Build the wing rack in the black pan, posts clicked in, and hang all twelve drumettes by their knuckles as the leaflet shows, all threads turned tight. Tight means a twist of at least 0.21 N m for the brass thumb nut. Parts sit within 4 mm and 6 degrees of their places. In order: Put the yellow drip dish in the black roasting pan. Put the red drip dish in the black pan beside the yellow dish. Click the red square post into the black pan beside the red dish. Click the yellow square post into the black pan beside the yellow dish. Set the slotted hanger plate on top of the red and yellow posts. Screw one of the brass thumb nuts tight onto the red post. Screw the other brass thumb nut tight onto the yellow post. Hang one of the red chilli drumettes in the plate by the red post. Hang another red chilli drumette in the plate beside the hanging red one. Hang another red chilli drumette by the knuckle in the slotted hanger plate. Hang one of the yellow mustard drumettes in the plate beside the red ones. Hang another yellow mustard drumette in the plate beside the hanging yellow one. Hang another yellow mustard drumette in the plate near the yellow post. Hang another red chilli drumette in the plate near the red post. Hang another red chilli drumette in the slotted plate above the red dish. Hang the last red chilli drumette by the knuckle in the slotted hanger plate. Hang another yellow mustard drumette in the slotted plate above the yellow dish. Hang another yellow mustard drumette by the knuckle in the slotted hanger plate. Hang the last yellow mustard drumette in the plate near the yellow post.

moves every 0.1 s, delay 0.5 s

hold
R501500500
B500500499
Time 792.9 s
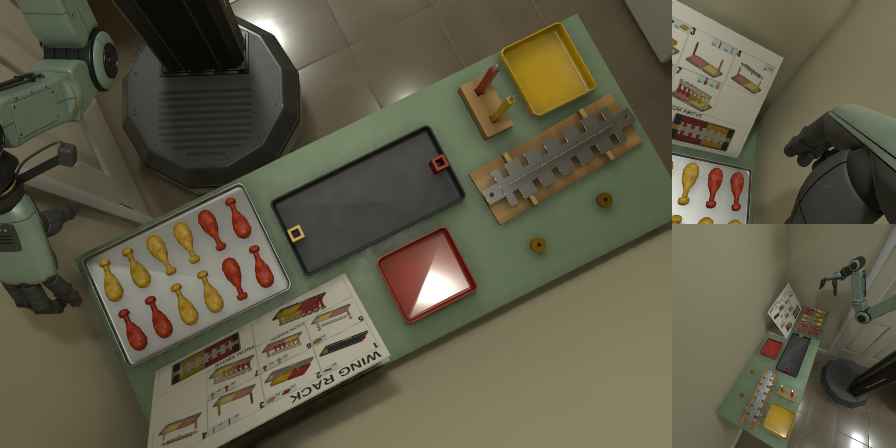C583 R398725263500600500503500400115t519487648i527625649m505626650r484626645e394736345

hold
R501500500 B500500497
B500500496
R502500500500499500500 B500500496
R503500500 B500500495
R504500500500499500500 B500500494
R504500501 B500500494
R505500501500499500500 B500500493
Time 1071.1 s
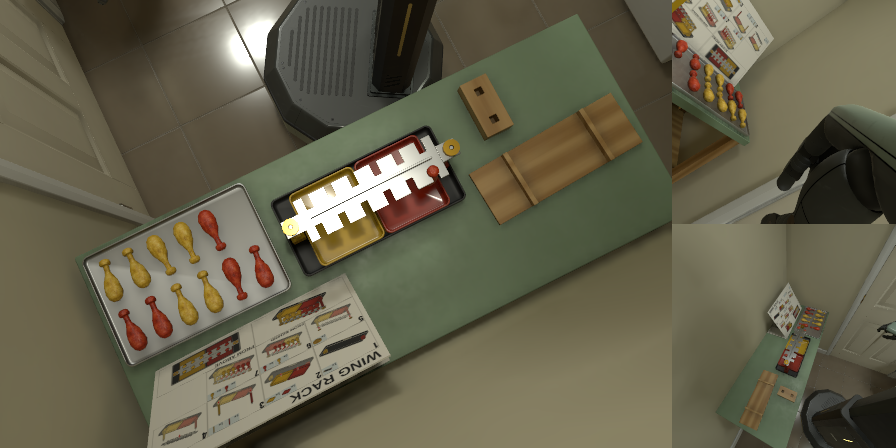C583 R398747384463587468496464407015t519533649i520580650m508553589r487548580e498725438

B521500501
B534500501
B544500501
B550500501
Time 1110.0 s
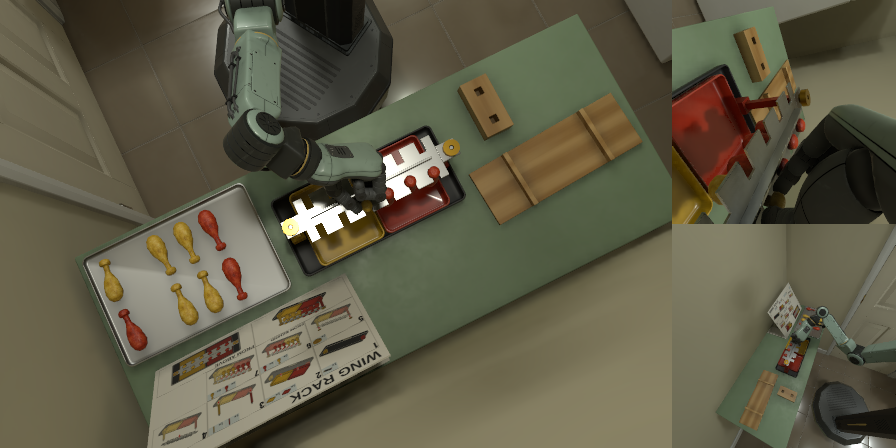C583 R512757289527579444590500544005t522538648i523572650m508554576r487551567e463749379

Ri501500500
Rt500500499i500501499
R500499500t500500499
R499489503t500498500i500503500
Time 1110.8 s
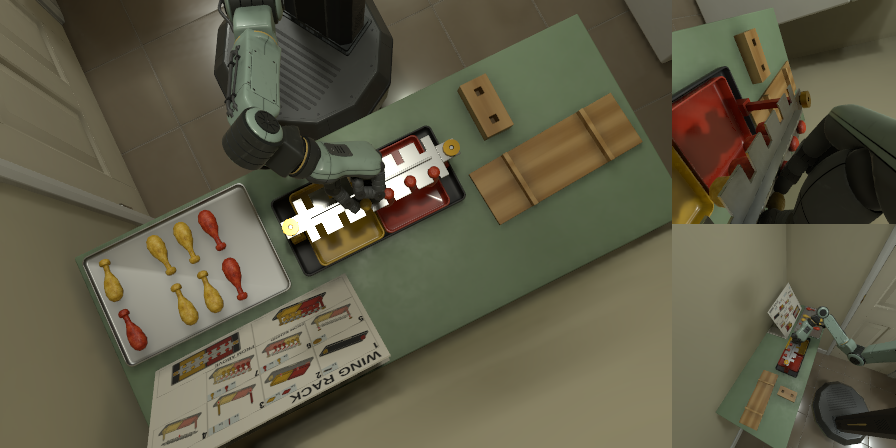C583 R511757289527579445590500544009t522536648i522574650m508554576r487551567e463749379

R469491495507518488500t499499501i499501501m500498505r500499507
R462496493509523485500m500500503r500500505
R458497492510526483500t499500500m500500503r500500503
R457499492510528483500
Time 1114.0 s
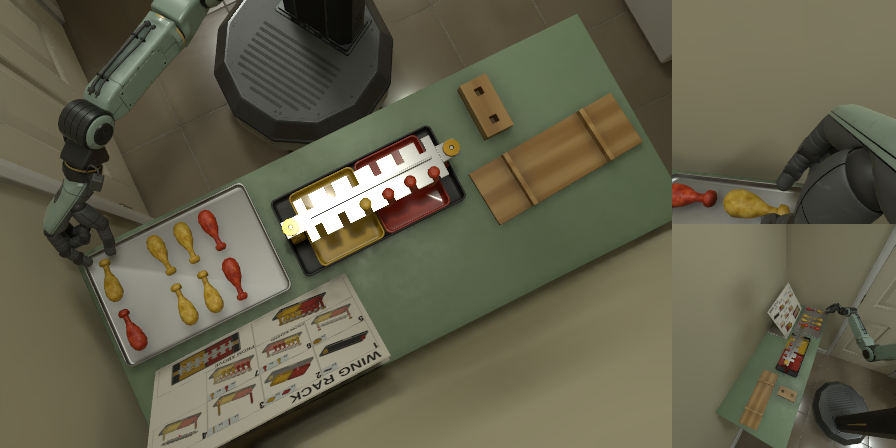C583 R384784268530572437408503460014t520533649i521580651m508552589r487548579e439753392

R497521496
R499513499
R500504500
hold
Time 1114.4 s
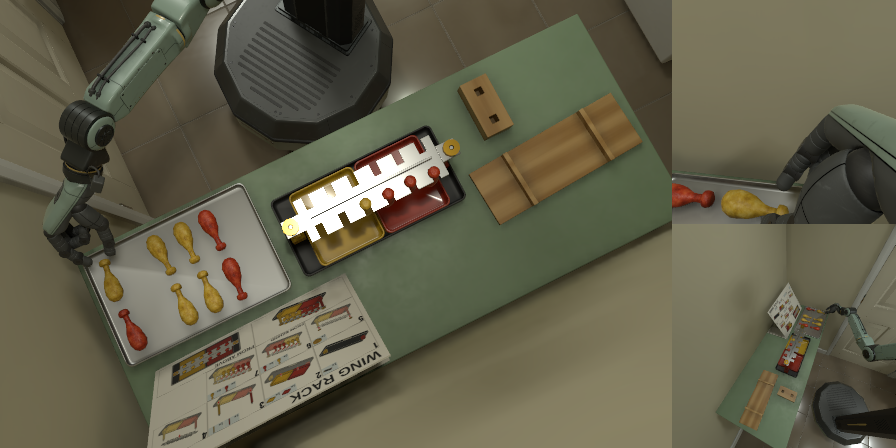C583 R383786268529572437408503461014t520533649i521580651m508552589r487548579e438752392

hold
Rt500501500i500497500
Rt500505500i501493500
hold
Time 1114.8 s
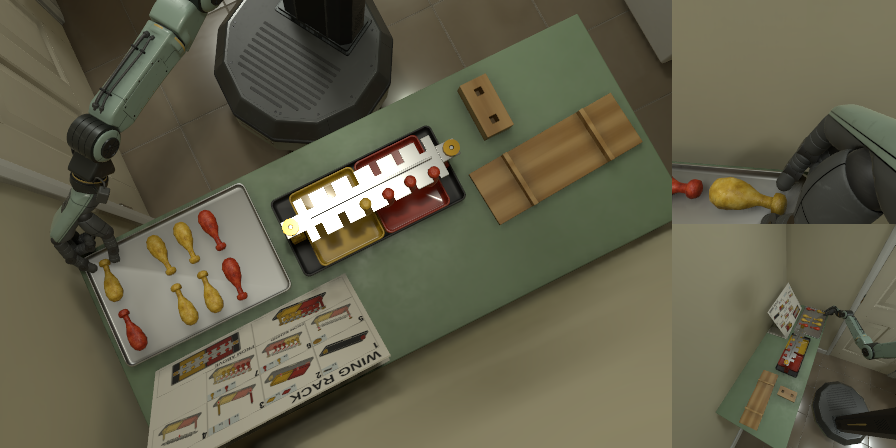C583 R382795265529572437408503461014t520533649i521580651m508552589r487548579e437751390

Rt500504500i501493499
Rt500501500i500497499
Rt500507498i501491497m500500498r500500499
Rt501515495i502485495m500500496r500500496
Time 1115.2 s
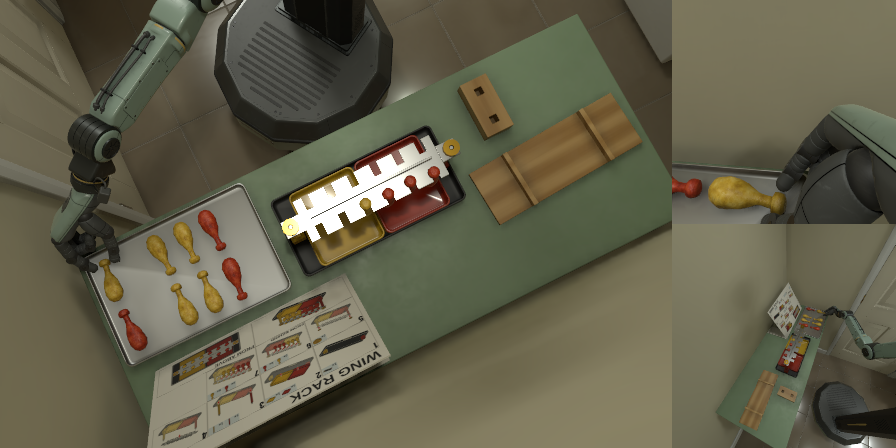C583 R382795265528572437408503462013t520533649i521578651m508552589r487548579e437751390

Rt502519494i503482494
Rm500500496r500500496
R500498500i503482494m500500496r500500497
R500489500m500500496r500500497
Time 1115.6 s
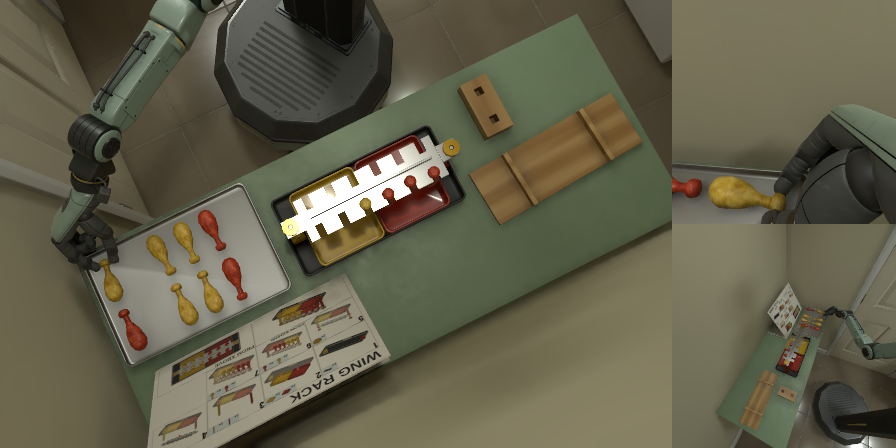C583 R382795265528572437408503462008t520536649i521573650m508553589r487548579e437751390

R500479500m500500496r500501497
R500476500
R500478500m500500496r500501497
R500487500
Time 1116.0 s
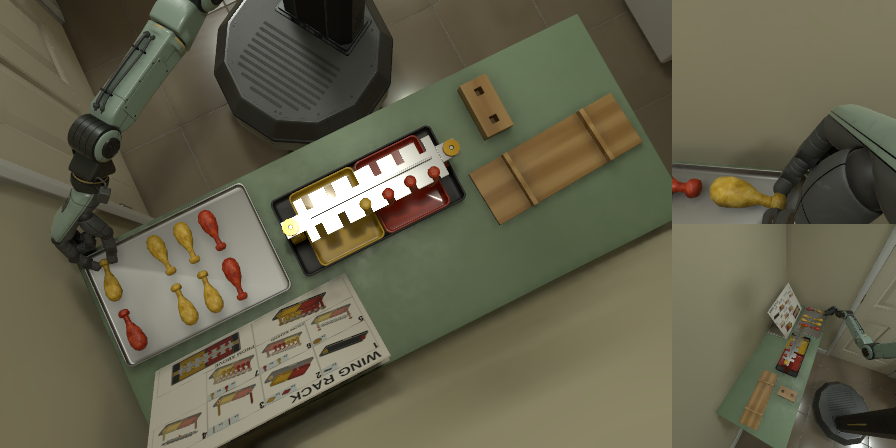C583 R382795266528572437408503462005t520538648i522571650m508553584r487548575e437751390

R500496500t502518494m500501497r500501497
hold
hold
R510494499499495504500t501518495m500500499r500501499
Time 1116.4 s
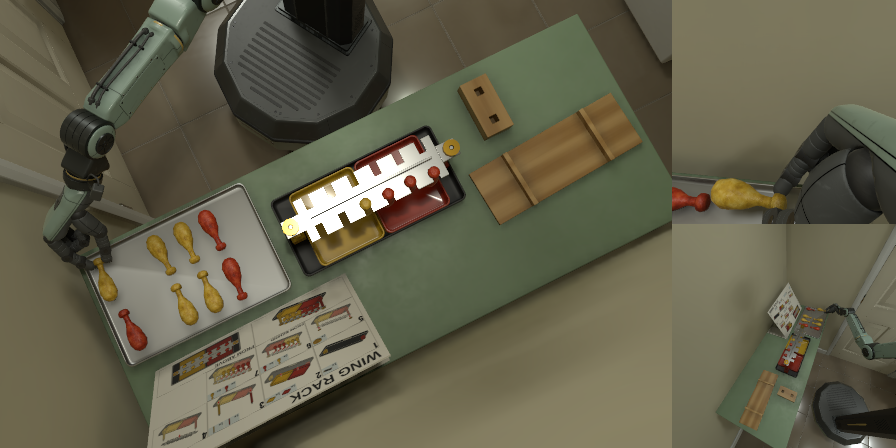C583 R382786266528572437408503462005t520537648i521571650m508553580r487549571e437751390

R522488497498490508500
R536481495496484513500
R547476493495479517500
R553475493495476520500
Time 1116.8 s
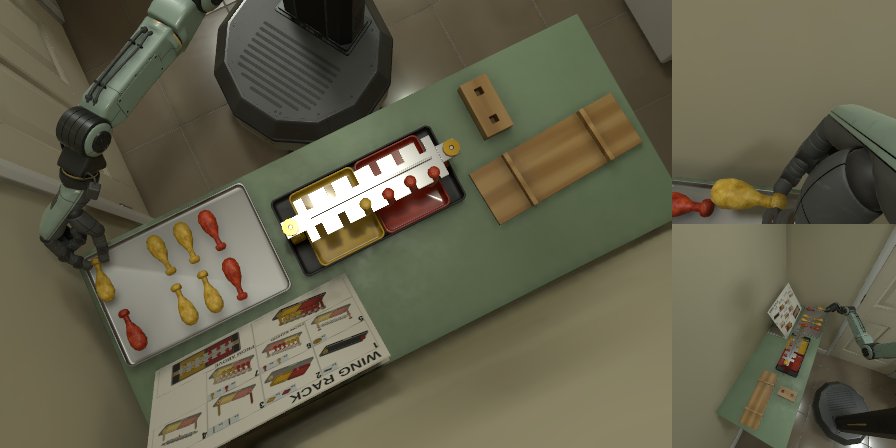C583 R382784266528572437408503462005t520538648i521571650m508554577r487550568e437751390

R554474493494474520500
R554476493494473520500
R554477493494473520500
R555478493493473519500
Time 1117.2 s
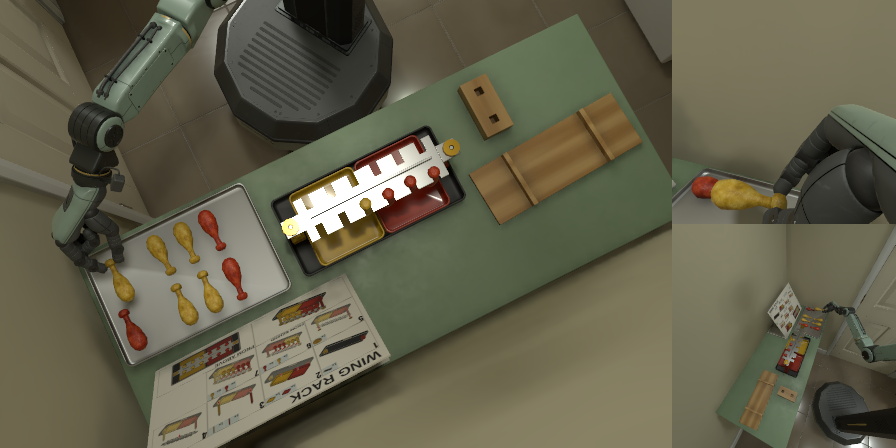C583 R394778264528574439417487446006t520538648i521571650m508554576r487551567e440753392

R556479493493473519500
R557481494493472519500
R557483494493472518500
R556485494493471518500
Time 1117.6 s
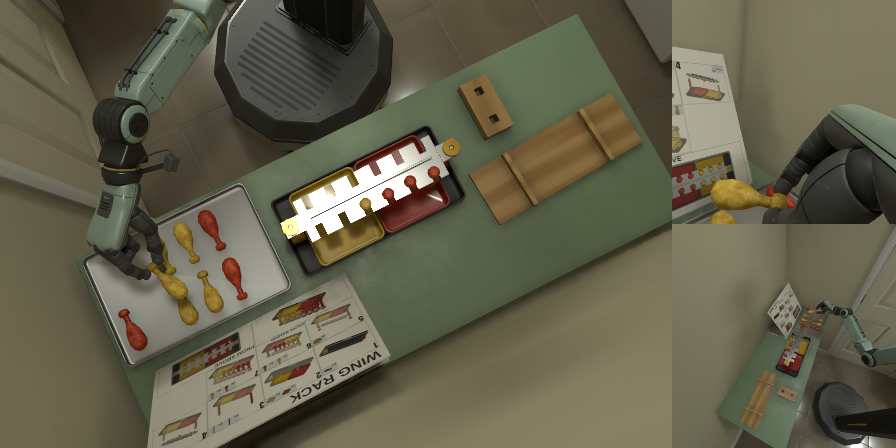C583 R417767261527578444452460422006t519538648i521571650m508554576r487551567e446755395

R555487495493471518500
R552490497493471518500
R550492500492471517500
R547494503492471517500
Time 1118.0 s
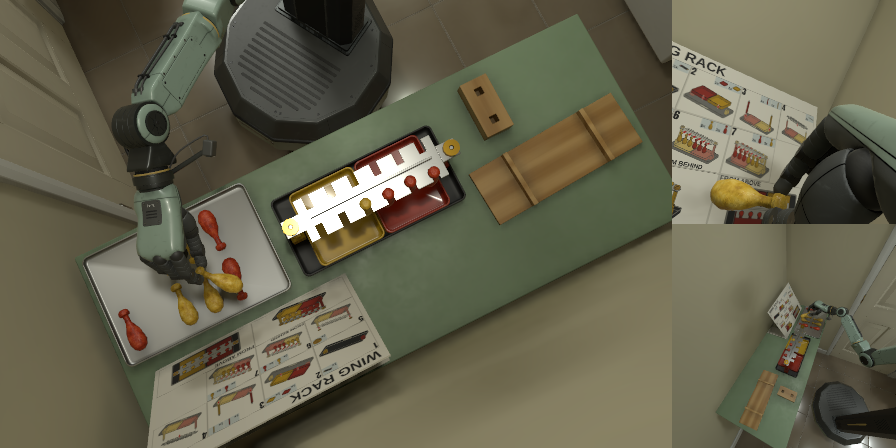C583 R442759259525581446500445417006t519538648i521571650m508554576r487551567e448754393

R544497506492472517500
R540499508492472517500
R537500510492471517500
R535502512492471517500
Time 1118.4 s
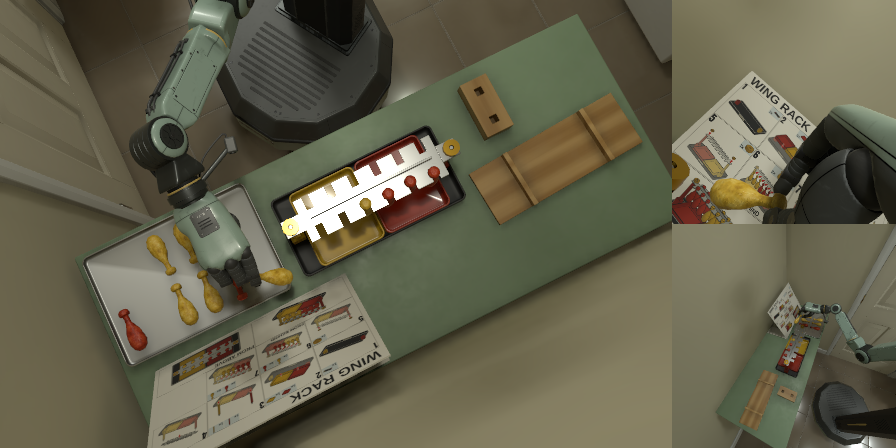C583 R465754257524582448549443434006t519538648i521571650m508554576r487551567e450752385

R534503514492471517500
R532504515491472517500
R529505516491472517500
R526505516492474516500
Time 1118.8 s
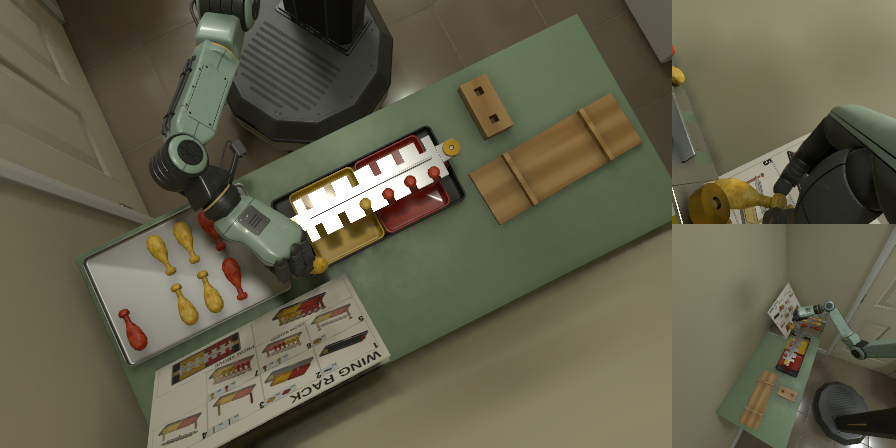C583 R484753260524581447584455469006t519538648i521571650m508554576r487551567e452748377

R521504515493478514500t503518494i503483494
R511505517496484510500
R502504520498491505500
R495502521499496502500
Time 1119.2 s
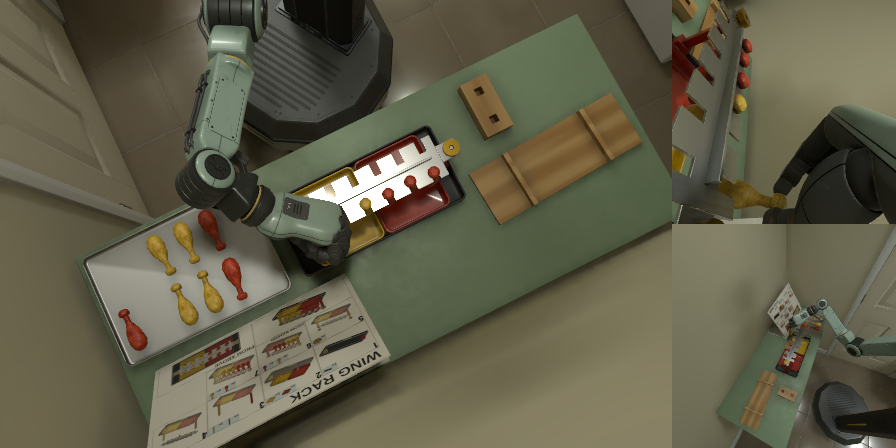C583 R498754266525580446597479514005t519538648i521571650m508554576r487551567e456744370

R492501520
R491500518
R493501515
R496501508
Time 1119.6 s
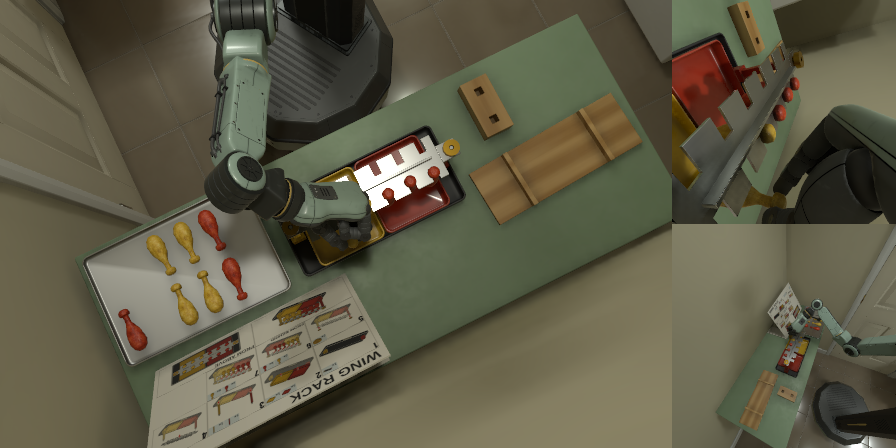C583 R505757274526580445591499542005t520538648i522571650m508554576r487551567e461742366

hold
hold
hold
R500500501t501516495i502485494
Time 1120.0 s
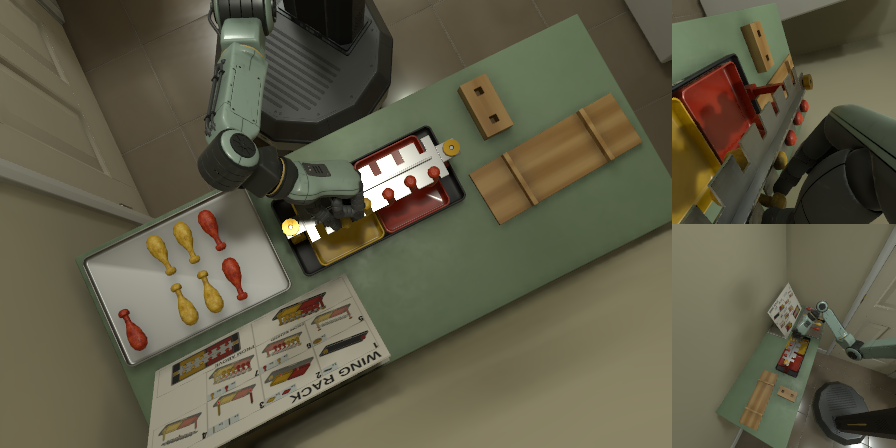C583 R502757282527579445590500544005t521538648i522571650m508554576r487551567e460746373

Rt501513496i502488496
R499500501t500510497i501490497
Rt500509498i501491498
R499500501t501508498i501492498
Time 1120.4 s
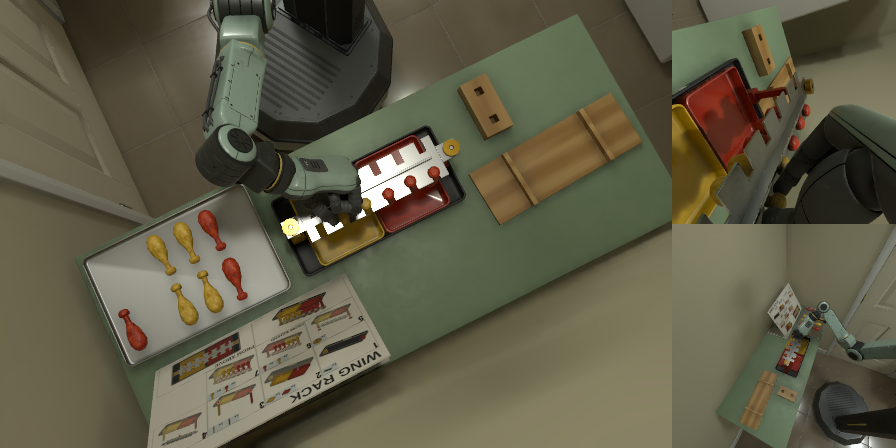C583 R502757283527580446590500544005t521538648i522571650m508554576r487551567e459747374

Rt501507498
Rt501507498i501493498
Rt500506499
hold
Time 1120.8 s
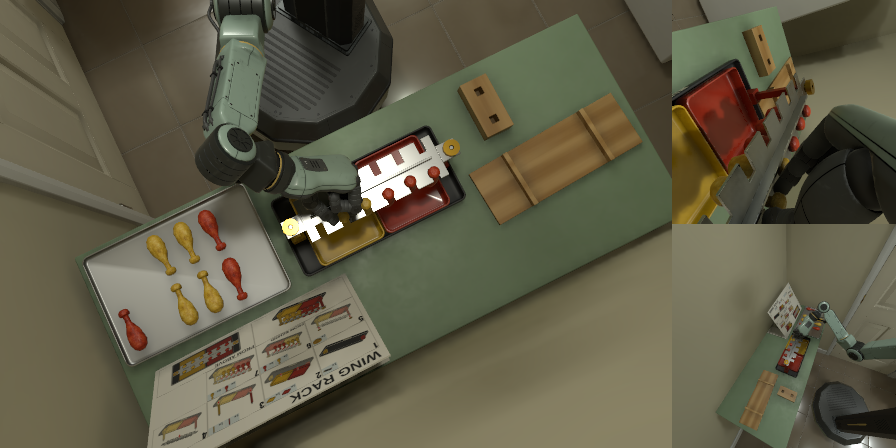C583 R501757284527580446590500544006t520538648i521572650m508554576r487551567e459747374

Ri501494498
Rm500500501r500500501
Rt500505499i500496499
R500501501t500502500i500498500m500500501r499500500
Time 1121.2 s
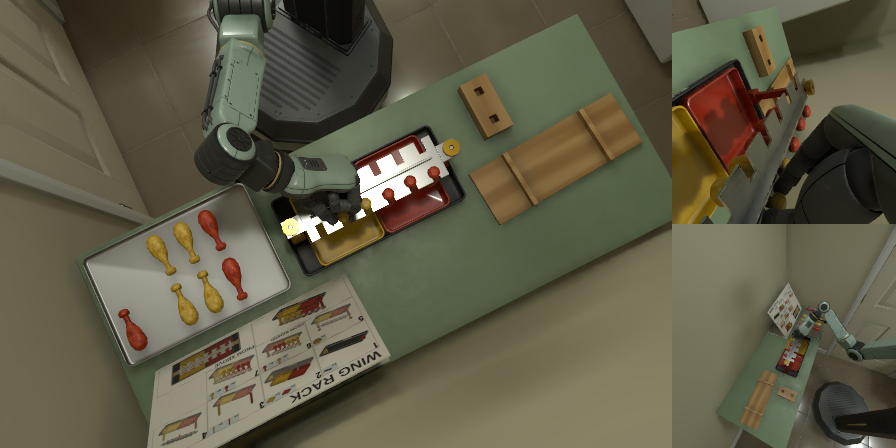C583 R501757284527580446590500544007t520537648i521572650m508554576r487551567e459747375

Rt500499500i500500501m500500499r500500499
Ri500501500
Rt500499500
Ri500502499
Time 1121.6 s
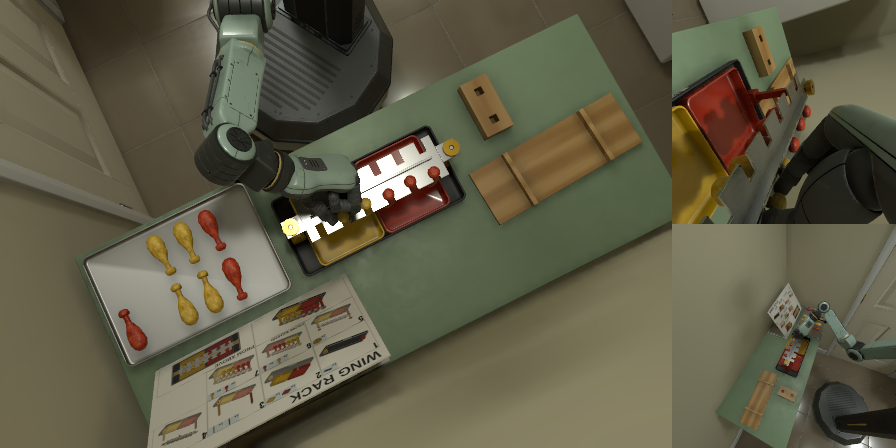C583 R501757284527580446590500544007t520537649i521572650m508554576r487551568e459747375

R500499501t500497500i500504500
R499490503t500495500i499508500m500499503r500499504
R497479505t500496500i499506500m500499505r500499506
R495473505501502499500t500499500m500499509r500499506
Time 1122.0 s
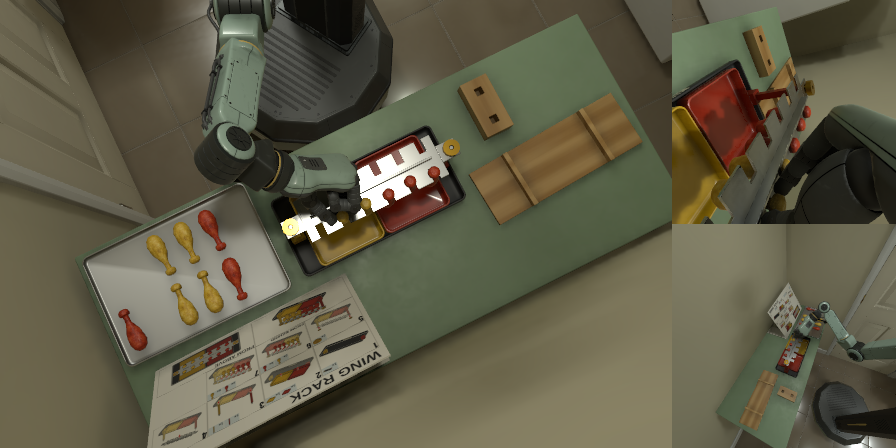C583 R501757284527579446590500544009t520535649i521573651m508554576r486551567e459747375

R494474504503506497500t500502500i500500499m500501506r500499507
R493482501506512493500i500499500m500500504r500499506
R491489497508519489500m500500503r500499505
R488493495510524486500
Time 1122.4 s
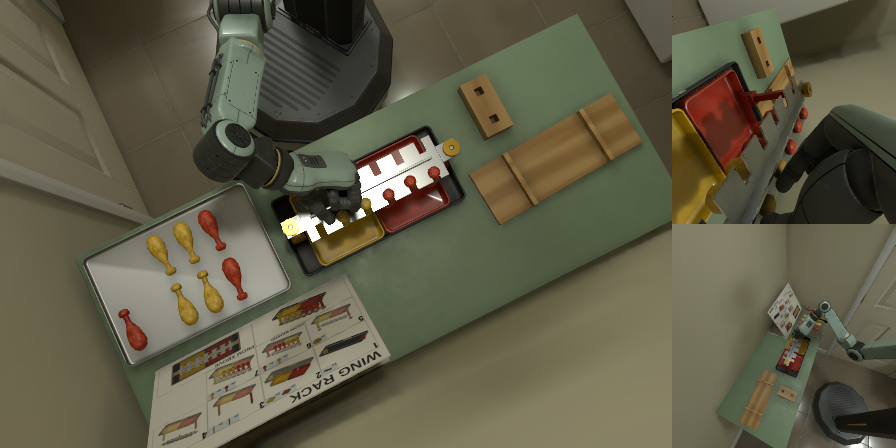C583 R501754285527580446590500544016t520531649i521579650m508553577r487551569e459747375

R486494495511527485500m499500503
R484495495511528485500m499500503
R484495495510528485500
R484496495510528484500m500500502
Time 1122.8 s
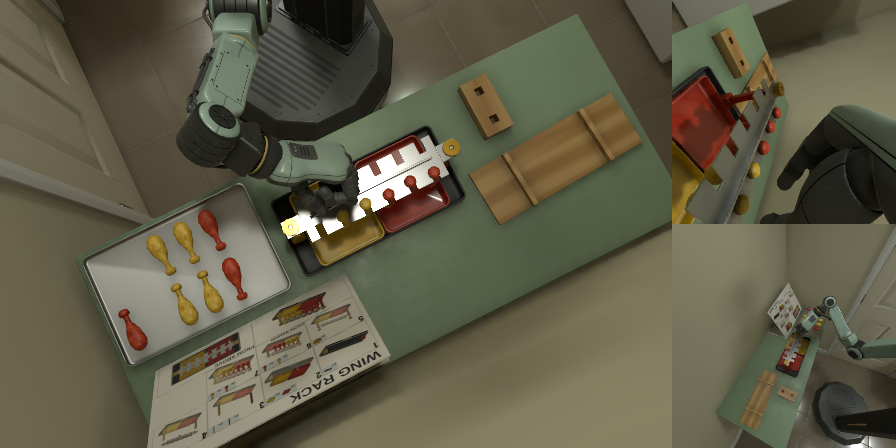C583 R498745286525581447595491531015t520532649i520580650m508553585r487549578e458746373

R483498495510529484500
R481500494510529485500
R480501494509529485500
R480503493509529485500
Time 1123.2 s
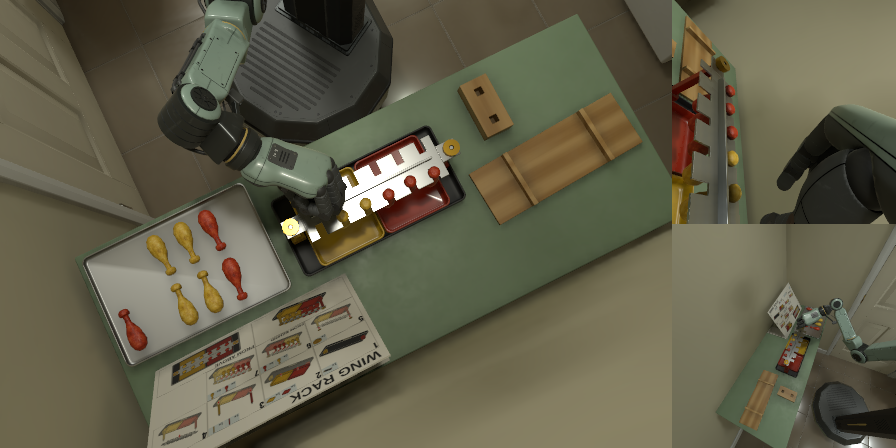C583 R491742284523584452594468488015t520532649i520580650m508552588r487549579e455750380

R479506493509529485500
R477509493509530485500
R475511492508530486500
R473515491507529486500
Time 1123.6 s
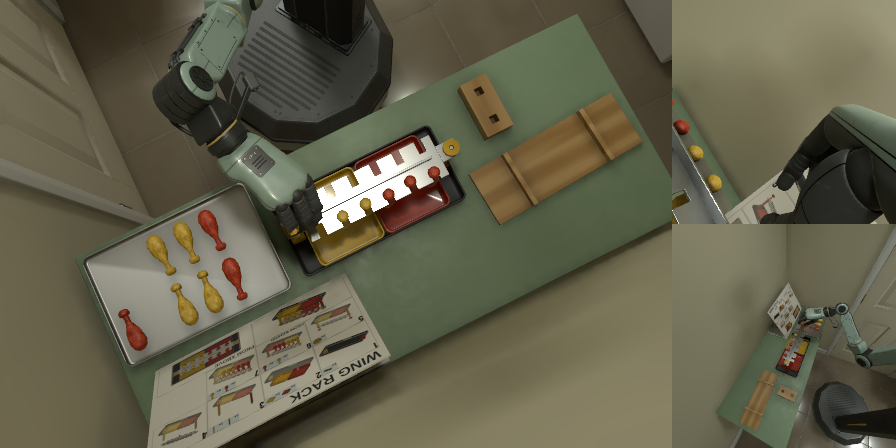C583 R484742281523587456569453445015t520532649i520580650m508552589r487549579e454754390

R472520490507529486500
R471524489507529485500
R470526489507529485500
R468530488507529485500
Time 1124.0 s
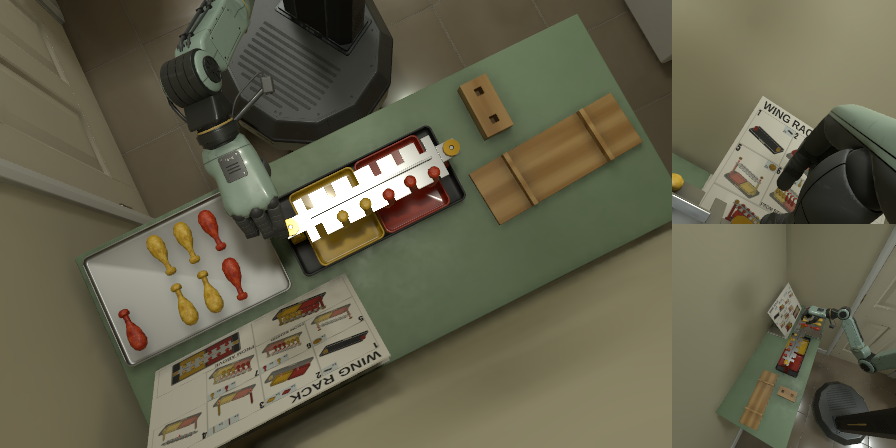C583 R474745278524587458525452416015t520532649i520580650m508552589r487549579e455756397

R467533487506528485500
R466536486506528485500
R465538486506528484500
R465539486505527484500
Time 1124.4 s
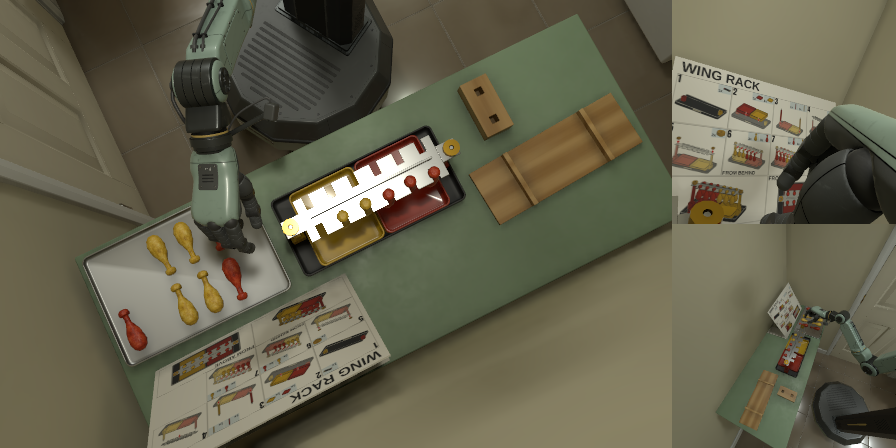C583 R461753274526586456476462411015t520532649i520580650m508552589r487549579e456757402

R467539487505525486500
R474531489504520489500
R483521493503514493500
R492511497502507497500
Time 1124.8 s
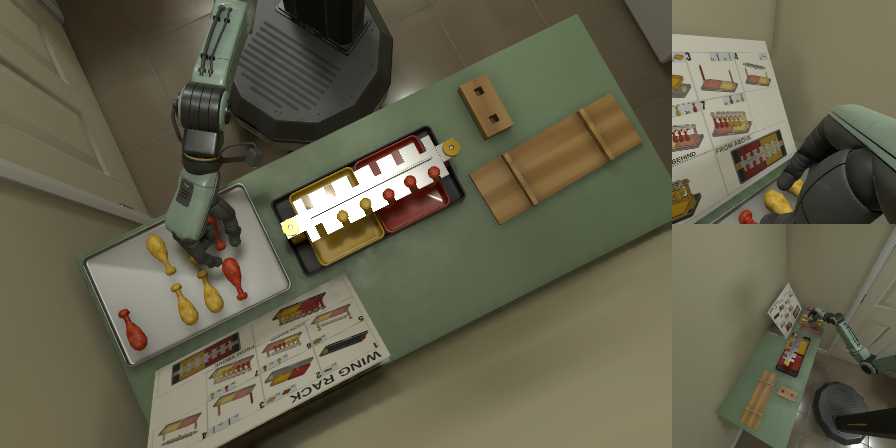C583 R447768268528584453434481427015t520532649i520580650m508552589r487549579e456757400

hold
R500500500
hold
R499502499
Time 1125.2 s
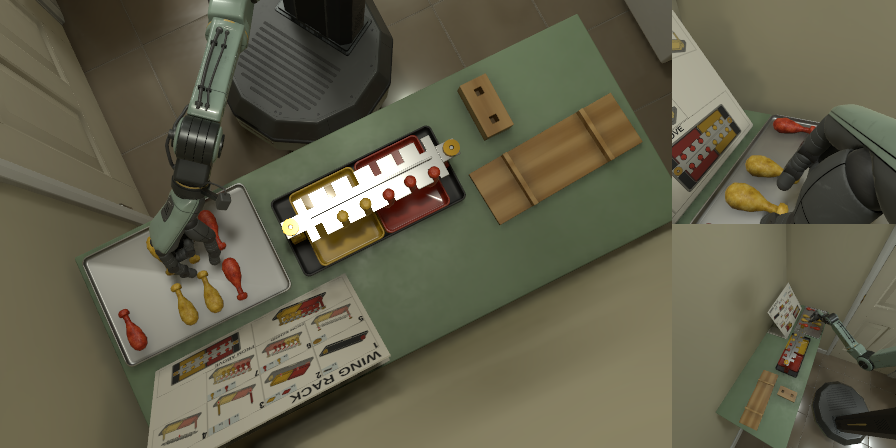C583 R434782262529580448412501453014t520532649i520580650m508552589r487549579e454755394

R497511496
R495520493
R496523494
R497521497
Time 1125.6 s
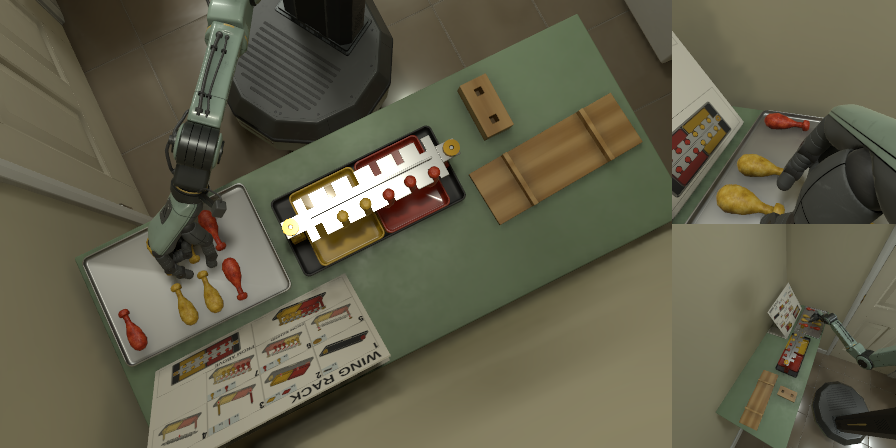C583 R433784262528581448410503456015t520532649i520580650m508552589r487549579e454755392

R499513499
R500504500
hold
hold
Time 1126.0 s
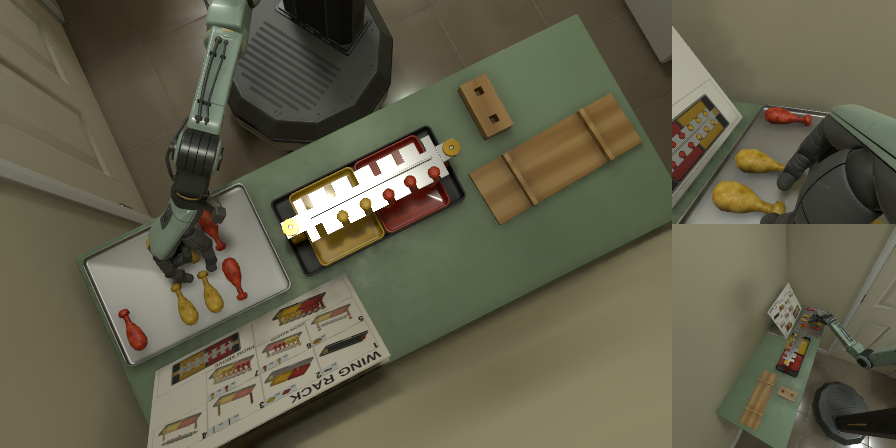C583 R431790260528581448410503456014t520532649i520580650m508552589r487549579e454754391

Rt499503500i500497500
R500500500499501500500t499506500i500494500
Rt500506500i501494500
R500500500501500500500t500506500i501494500
Rt500502499i500498499
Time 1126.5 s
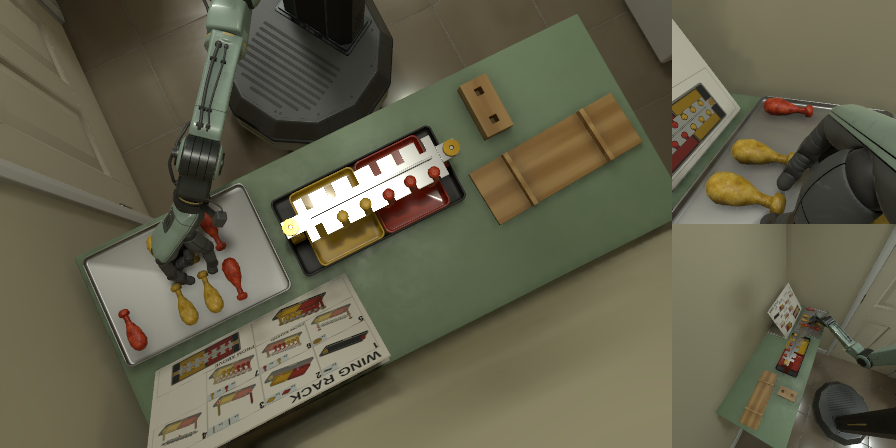C583 R431794259528581448410503456015t520532649i520580650m508552589r487549579e454754390

Rt501509497i501491497m500500498r500500499
Rt501516495i502485495m500500496r500500496
Rt502520494i503481494
Rt502519494m500500496r500500496
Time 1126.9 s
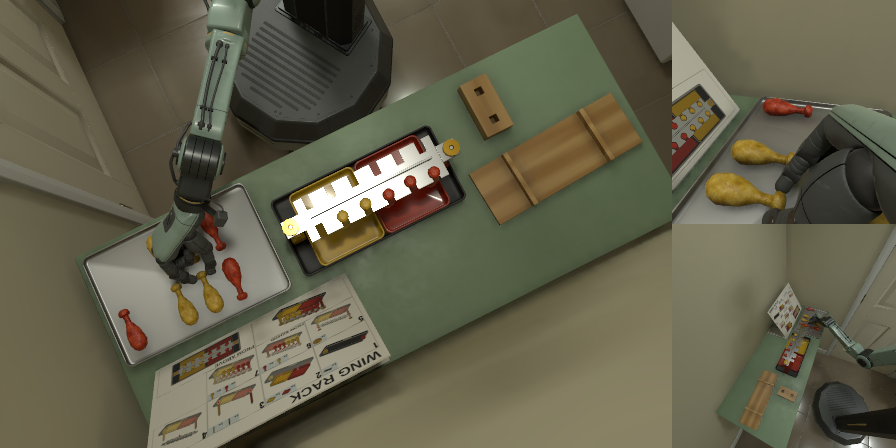C583 R431794259527581448410502457007t519537649i521575651m508552590r487549579e454754391

R500498500m500500496r500500497
R500489500m500500496r500500497
R500480500m500500496r500501497
R500476500
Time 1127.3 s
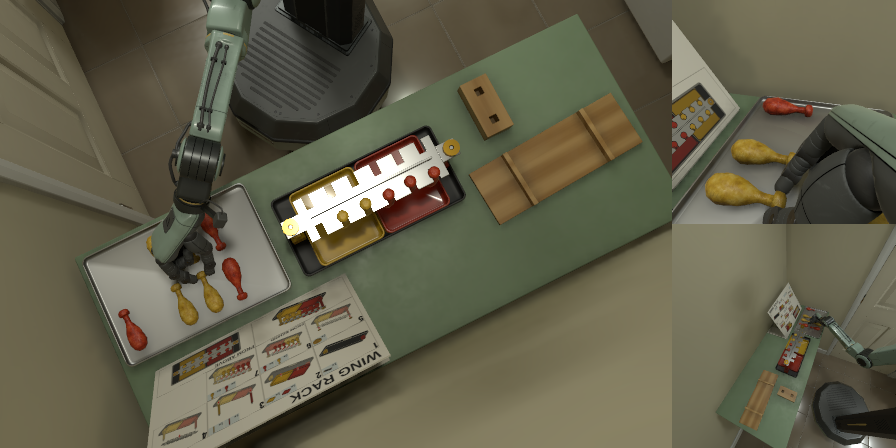C583 R431794259528581448410503456005t519539649i521573650m508552587r487549577e454754390

R500478501m500500496r500501497
R500487500
Rm500501497r500501497
hold
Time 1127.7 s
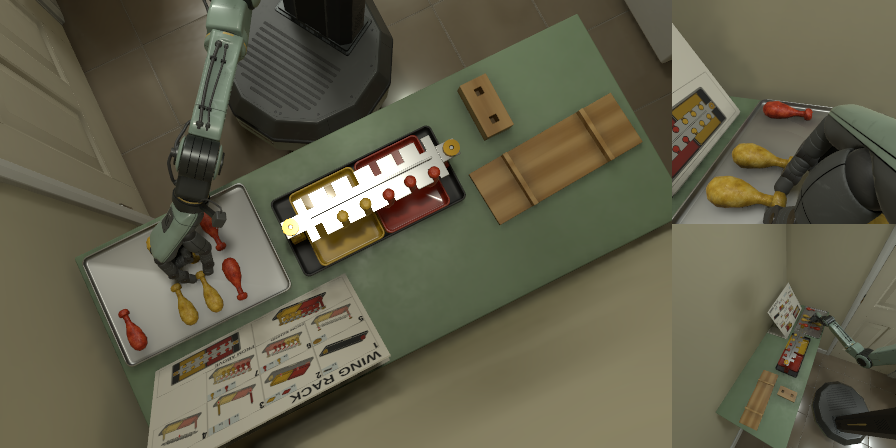C583 R431791259528581448410503456004t519540648i521573650m508552582r487549573e454754390

R500499500
R501498501499499501500
R505493502499495504500
R510486504498491507500
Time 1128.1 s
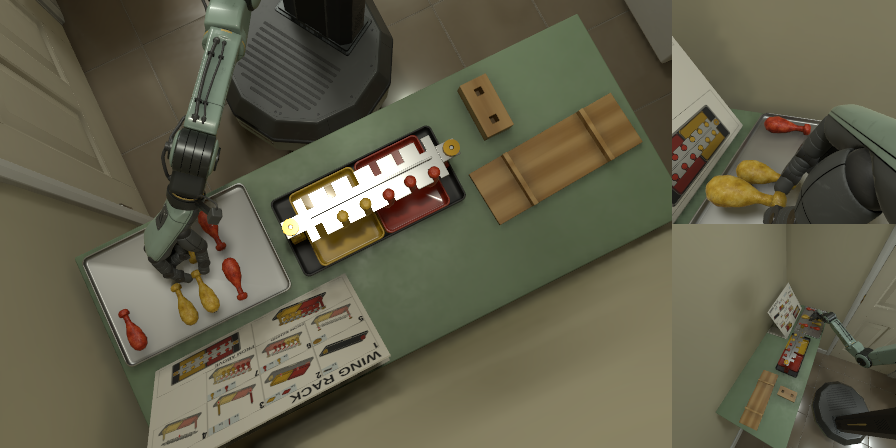C583 R431784259527581448410503457004t519540648i521573650m508553578r487550569e453754389

R517477506497484511500
R524471507496479515500
R528468507495476516500
R529469506495475516500
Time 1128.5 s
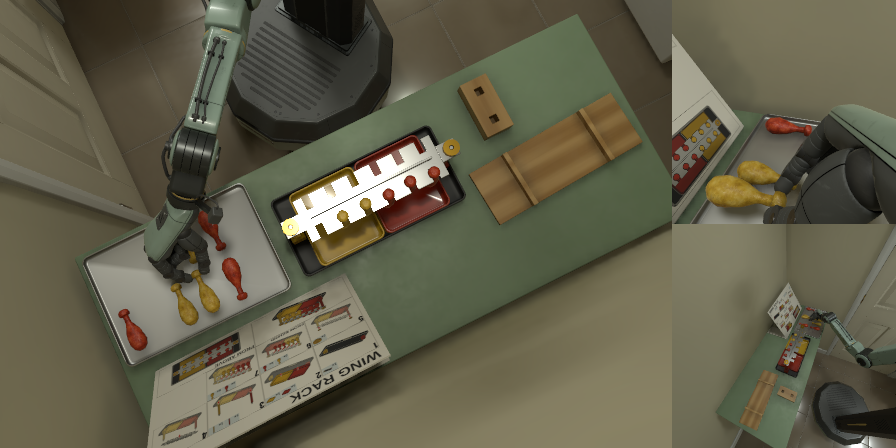C583 R431783260527581448411501455005t519540648i521573650m508554577r487551568e454754390

R530471505495474517500
R530473503495474516500
R531475501495475515500
R532476499494474515500
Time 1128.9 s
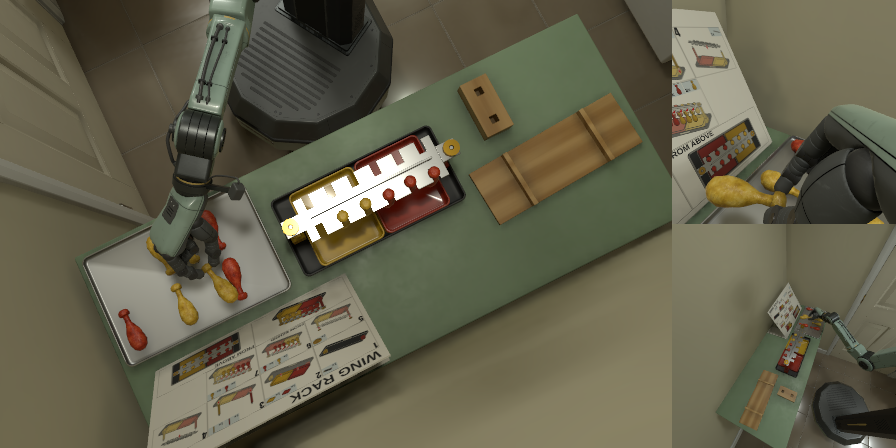C583 R440773262524584451427483434005t519540648i521573650m508554577r487551568e455755394

R534478498494473515500
R535480496494473514500
R537483494494472514500
R537485492493472514500
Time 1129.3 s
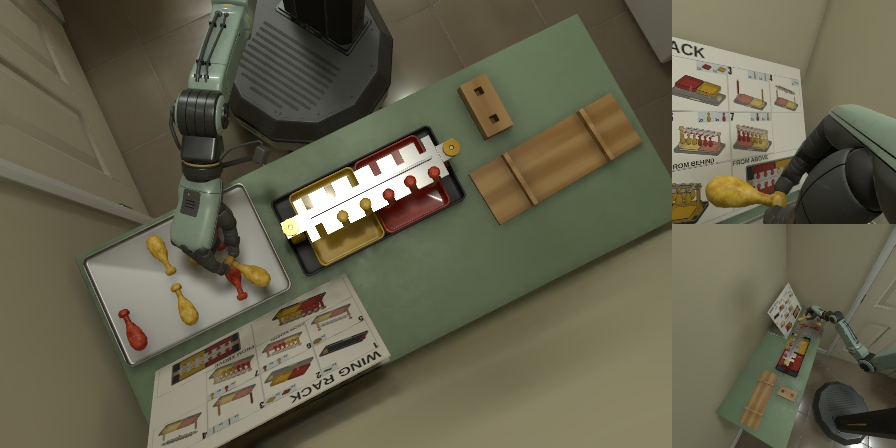C583 R453760264521586454464463415005t519540648i521573650m508554577r487551568e456756397

R534489493493472514500
R530493495493471514500
R526497497493471514500
R523499499493472514500
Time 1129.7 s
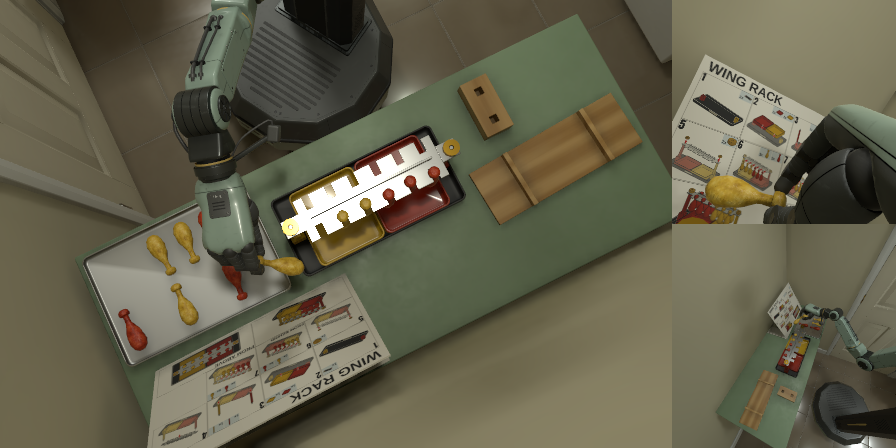C583 R468751263519587454509451413005t519540648i521573650m508554577r487551568e456755393

R520502501492472514500
R517504502491471514500
R514506503492471514500
R512507503492472514500
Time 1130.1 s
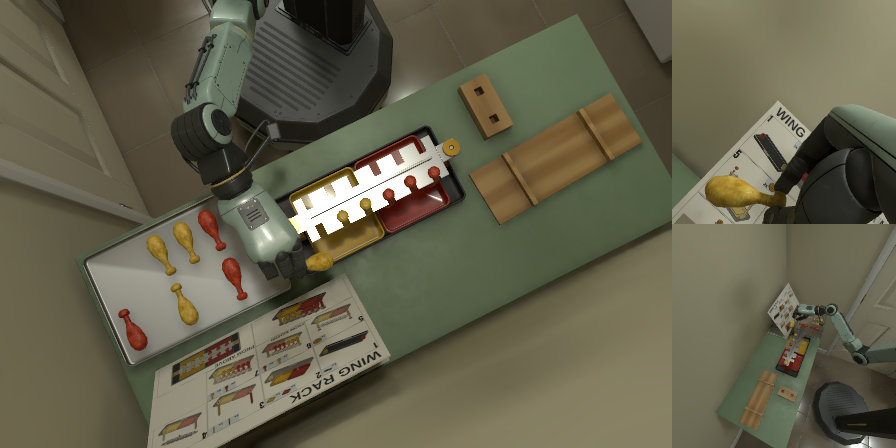C583 R482747261519586452555450433005t519540648i521573650m508554577r487551568e456751383

R511509504492472515500
R510510506491472515500
R508511506491472514500
R506512506492473514500
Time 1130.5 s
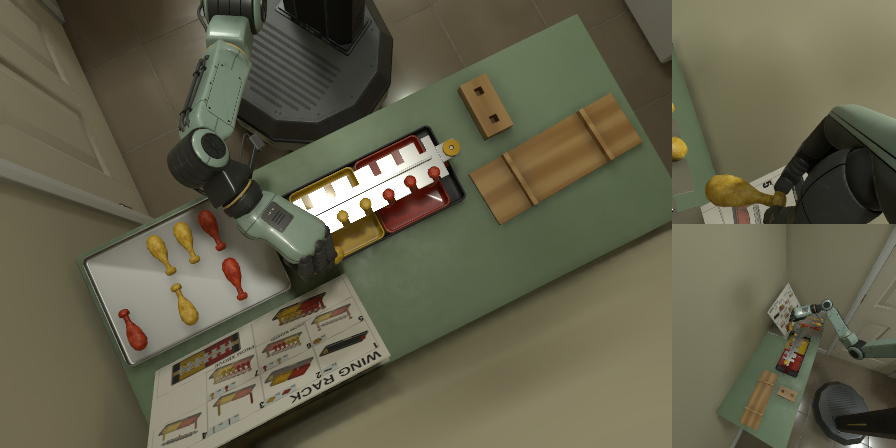C583 R491748261521584449587460470005t519540648i521573650m508554577r487551568e455747374

R504510506493477512500
R502508508494482509500
R497507514497489505500
R492504519499495503500
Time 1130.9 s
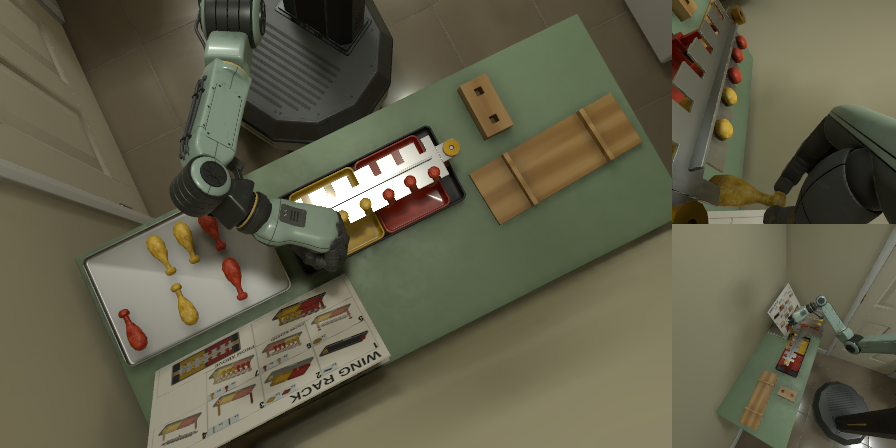C583 R496752263524581447597480514005t519540648i521573650m508554577r487551568e456741366

R490502520
R490501519
R491501517
R493501514
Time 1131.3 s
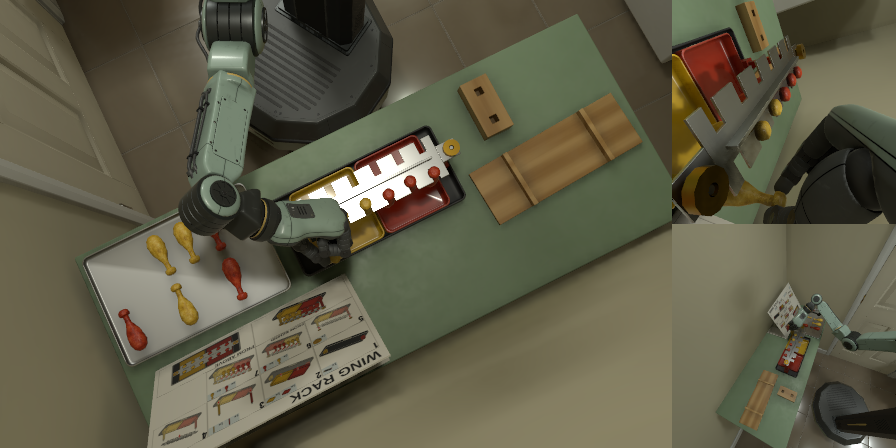C583 R497756267528579446589499545005t519540648i521573650m508554577r487551568e457737360

R496500508
hold
hold
hold
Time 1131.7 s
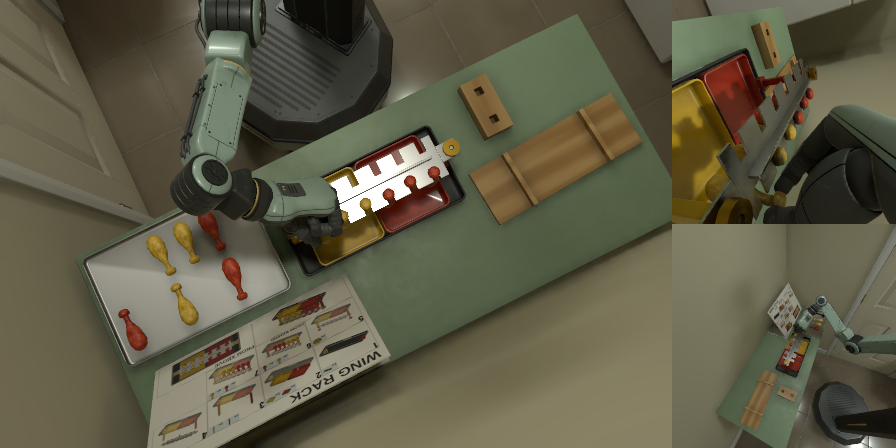C583 R493757275528580447588501547005t519540648i521573650m508554577r487551568e456741366

R500500501t503515495i502485495m500501499r500501499
Rt503512496i502488496
R499500502t502510497i501490497m500500499
Rt501509498i501491498
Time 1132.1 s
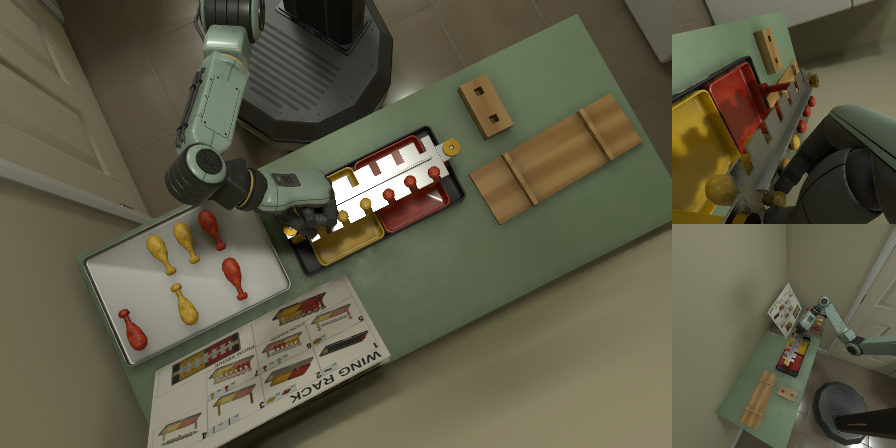C583 R491757278528580447588500547005t519540648i521573650m508554577r487551568e455743369

Rt500508498i501492498
R500500501
Rt500507498i501493498
Rt501507498
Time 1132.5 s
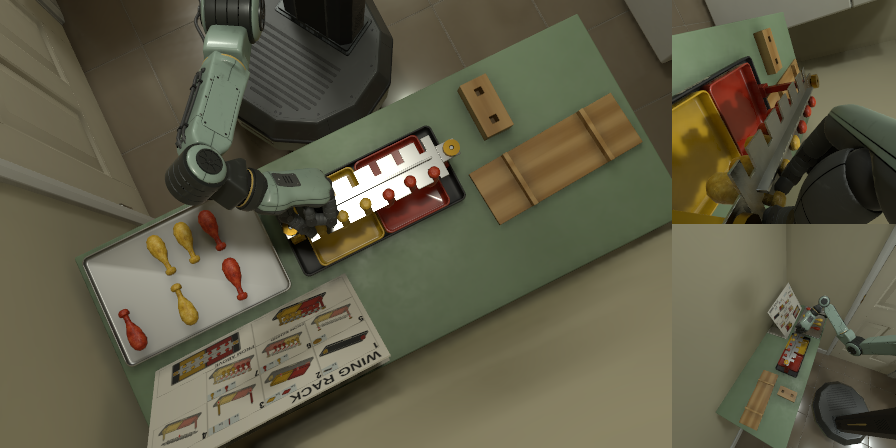C583 R491757278528580447588500547006t521539648i521573650m508555576r487552567e455743369

Rr500500501
Rm500500501
Rt501505499i501495499
R499501501t500502500i500498500m500500501
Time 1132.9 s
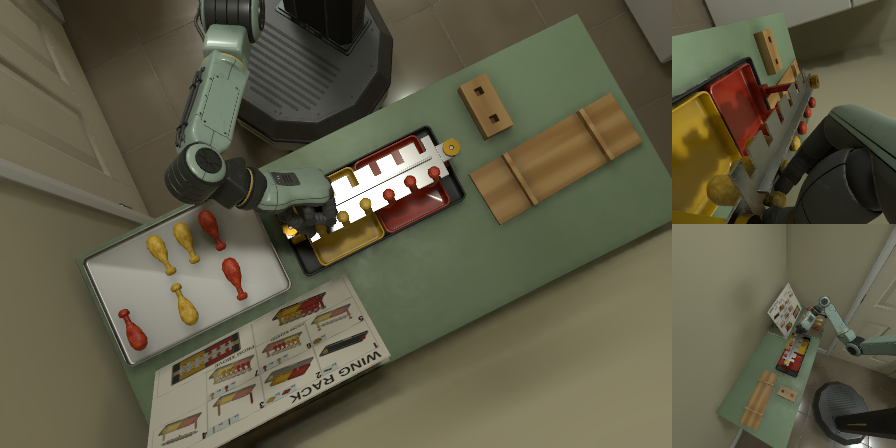C583 R491757279528580447588500547006t520539649i521574650m508554576r487552567e455744369

R499502501t499500500i500501500m500500499r500500499
Rt500499500m500500499
Ri500501500
Rt500499500i500501500
